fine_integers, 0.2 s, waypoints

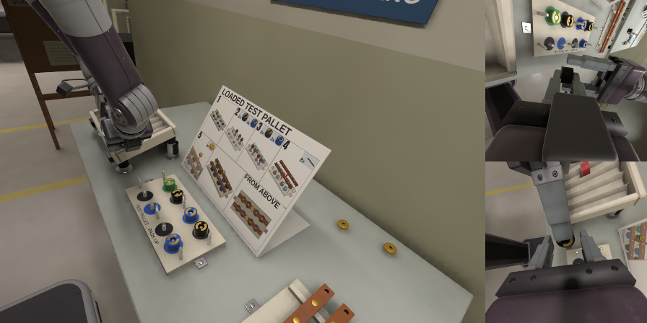R 446 -81 163, -1 68 -73, 100 1 0, 52. L 445 -58 174, 0 -73 -69, 1 -69 73, 23. Base. Camera 343 -669 514, 54 62 -57, 80 -59 11
44601,-8071,16334,-17766,-17855,-6951,5188,44477,-5770,17395,23303,127,-3,2316,0,0,0

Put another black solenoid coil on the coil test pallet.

44620,-8052,16340,-17736,-17853,-7027,5188,44456,-5788,17398,23305,133,-8,13,15,15,-4
